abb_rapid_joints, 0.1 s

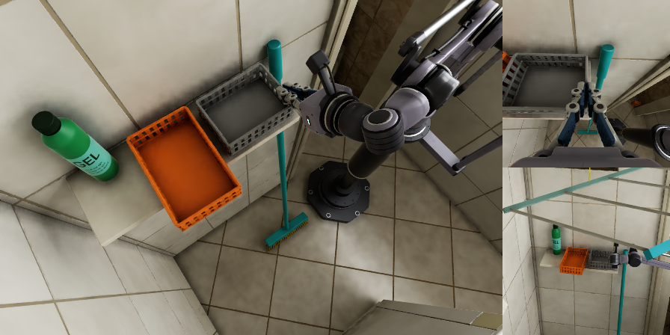R joints -9 14 73 -54 98 95, 443 -118 55, 0 -81 -59, -100 0 1, 3. Camera 698 131 579, -19 -29 -94, -82 57 -1
MoveAbsJ [-9.5,13.8,73.0,-53.7,97.9,95.3], vmax, fine, tool0;
g_MoveTo 3.3;

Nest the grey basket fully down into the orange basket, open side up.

MoveAbsJ [-9.5,14.5,69.8,-53.7,97.9,95.3], vmax, fine, tool0;
g_MoveTo 0.3;
